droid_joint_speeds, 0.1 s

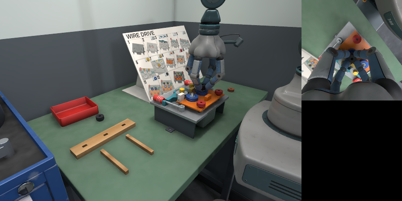R joints 98 -118 5 120 0 55 -62, 332 -58 126, 0 0 -100, 15 99 0, 23, tips 0 -20 157, 21 0 157, 0 22 157, -21 0 157. Torso joints 571. Base. Camera 133 524 364, 52 -72 -45, -82 -58 -1

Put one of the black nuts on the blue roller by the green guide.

[0.00, 0.00, 0.00, 0.00, 0.00, 0.00, 0.00, 0.95, 0.000, -0.046, 0.021, 0.065, 0.010, 0.039, 0.000, 0.074, 0.030, -0.067, 0.010, 0.039, 0.000, 0.000, 0.000, 0.00]
